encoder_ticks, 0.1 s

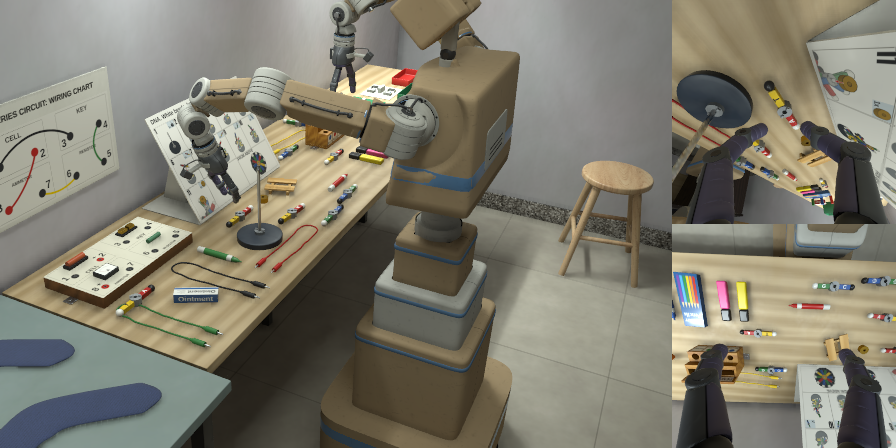R joints 141 15 -116 100 -70 44 82, 376 -162 245, 0 0 -100, 0 100 0, 126, tips 0 -74 146, 0 74 147. L joints 109 20 -137 54 -56 58 -73, 491 264 84, -16 -34 -93, 91 -43 0, 38, tips 0 27 146, 0 -27 146. Torso joints 420. Base. Camera -435 1622 910, 36 -79 -49, -90 -43 3
3656,2217,725,3183,1247,2548,2976,126,0,-74,146,0,74,147,3293,2271,489,2661,1408,2704,1215,38,0,27,146,0,-27,146,420,0,0,2048

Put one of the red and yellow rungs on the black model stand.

3656,2217,725,3183,1247,2548,2976,126,0,-74,146,0,74,147,3286,2274,497,2667,1410,2692,1219,38,0,28,146,0,-27,146,420,0,0,2048
